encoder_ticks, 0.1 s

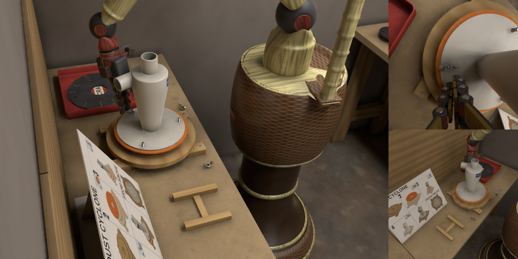R joints 5 27 30 85 14 47 -57, 594 -4 122, -14 19 -97, -65 73 23, 0. Torso joints 263. Camera 672 1126 992, -21 -73 -65, -97 24 5
2109,2360,2389,3017,2206,2581,1394,0,263

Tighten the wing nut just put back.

2110,2367,2385,3012,2213,2591,1448,0,263
